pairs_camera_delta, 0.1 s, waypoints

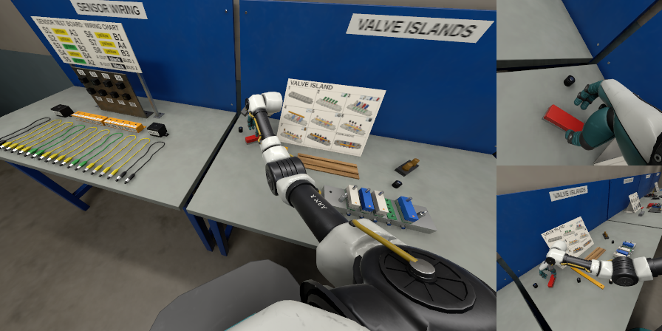R 30 -174 832, -1 67 74, -39 -69 61, 46, tips 15 17 125, 24 77 125, 6 77 125, -10 40 66, -21 39 60. Base. Head -23 46. Camera 571, 2 -67 -74

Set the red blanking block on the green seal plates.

position x=-3 y=+14 z=+14 rotation rx=-0.2 ry=-0.2 rz=-0.2 grip=+1 thumb thumb_x=+0 thumb_y=+0 thumb_z=+0 index index_x=+0 index_y=+1 index_z=+0 middle middle_x=+0 middle_y=+0 middle_z=-1 ring ring_x=+0 ring_y=+0 ring_z=+1 little little_x=+0 little_y=+0 little_z=+0 | base forward=+0 left=+0 turn_left=+0.0
